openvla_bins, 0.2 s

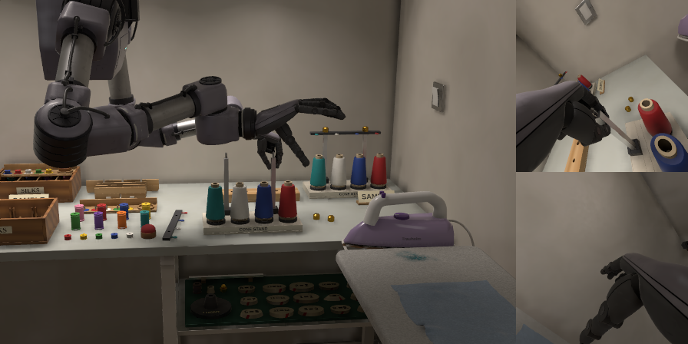R 129 -69 1342, 81 58 5, 58 -81 -11, 96, tips 15 -12 123, 26 105 124, 5 106 125, -16 106 122, -40 102 103. L 44 -23 2060, 14 95 28, -90 24 -36, 2, tips 15 -37 124, 22 -59 126, 5 -49 124, -12 -43 55, -28 -40 51. Base. Camera 704, 1 -96 -26

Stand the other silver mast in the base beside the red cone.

128 128 128 128 128 128 255 128 128 128 128 128 128 128 128 128 128 128 128 128 128 128 128 128 128 128 128 128 0 126 141 133 129 116 133 128 128 128 128 128 128 128 128 128 128 128 128
